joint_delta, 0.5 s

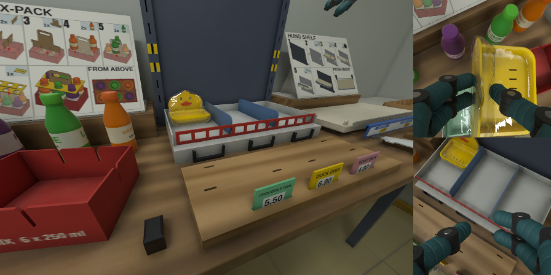R joints 8 96 44 113 -70 83 -92, 433 -370 291, 46 32 -83, 57 -82 0, 23, tips 0 -20 145, 12 19 146, -12 20 146. L joints 97 108 -65 117 -64 66 -88, 457 317 218, 29 -33 -90, -54 -83 14, 14, tips 0 16 146, 12 -15 147, -12 -16 147. Torso joints 429. Base. Head -19 26. Camera 190 -29 174, 85 -29 -44, -32 -95 0

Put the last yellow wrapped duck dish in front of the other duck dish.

R500499500500500500500501t500499500i500501500m500500500 L579294478452462527522486t500488495i500508497m500510496 B500500500
